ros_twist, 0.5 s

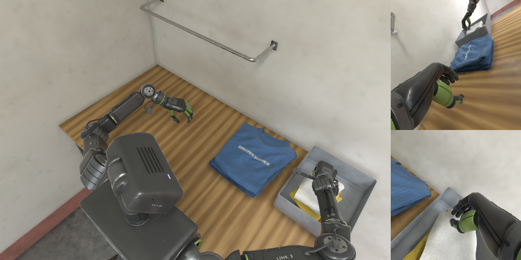R 689 -285 935, 28 8 -96, 95 14 29, 9, tips 15 35 124, 21 59 125, 4 60 126, -13 60 122, -28 62 109. L 518 323 976, 16 -23 -96, -55 78 -28, 40, tips 15 -20 124, 21 -75 125, 4 -75 126, -13 -75 122, -27 -77 109. Base. Camera -87 -292 1924, 48 43 -76, 66 -75 0

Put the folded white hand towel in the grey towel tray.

right_twist: {linear: {x: 0.001, y: -0.001, z: -0.019}, angular: {x: 0.00, y: 0.00, z: 0.00}}
right_gripper: {position: 0.010}
right_thumb: {thumb_x: 0.000, thumb_y: 0.000, thumb_z: 0.000}
right_index: {index_x: 0.000, index_y: 0.000, index_z: 0.000}
right_middle: {middle_x: 0.000, middle_y: 0.000, middle_z: 0.000}
right_ring: {ring_x: 0.000, ring_y: 0.000, ring_z: 0.000}
right_little: {little_x: 0.000, little_y: 0.000, little_z: 0.000}
left_twist: {linear: {x: 0.000, y: 0.000, z: 0.000}, angular: {x: 0.00, y: 0.00, z: 0.00}}
left_gripper: {position: 0.040}
left_thumb: {thumb_x: 0.000, thumb_y: 0.000, thumb_z: 0.000}
left_index: {index_x: 0.000, index_y: 0.000, index_z: 0.000}
left_middle: {middle_x: 0.000, middle_y: 0.000, middle_z: 0.000}
left_ring: {ring_x: 0.000, ring_y: 0.000, ring_z: 0.000}
left_little: {little_x: 0.000, little_y: 0.000, little_z: 0.000}
cmd_vel: {linear: {x: 0.000, y: 0.000}, angular: {z: 0.000}}
